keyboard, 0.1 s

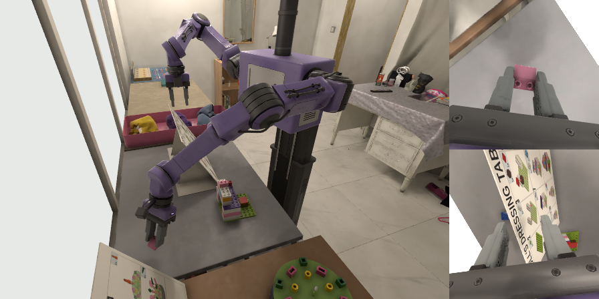R -192 324 908, 0 100 0, 97 0 24, 47. L -215 594 432, -19 93 -33, -87 -1 49, 30. Base. Camera 667, 0 53 85, 100 0 0

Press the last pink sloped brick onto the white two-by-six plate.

L> d19 r10 w16 q4 x30
